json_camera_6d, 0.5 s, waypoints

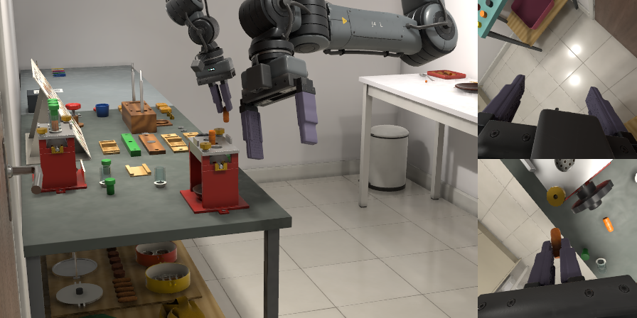R -38 -139 1900, 25 94 24, -95 18 27, 14. L 63 -23 1064, 9 97 -21, -72 21 66, 94. Base. Camera 593, 0 -96 -27
{"right": {"position": [-0.038, -0.139, 1.900], "rotation": [-0.211, 0.290, -0.934, -0.945, 0.183, 0.270], "gripper": 0.014}, "left": {"position": [0.063, -0.023, 1.064], "rotation": [-0.686, -0.091, -0.722, -0.722, 0.209, 0.660], "gripper": 0.094}, "base": [0.000, 0.000, 0.000]}

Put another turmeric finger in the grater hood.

{"right": {"position": [-0.060, -0.127, 1.737], "rotation": [-0.431, 0.706, -0.562, -0.813, -0.034, 0.581], "gripper": 0.011}, "left": {"position": [0.063, -0.023, 1.063], "rotation": [-0.686, -0.091, -0.722, -0.722, 0.208, 0.660], "gripper": 0.094}, "base": [0.000, 0.000, 0.000]}
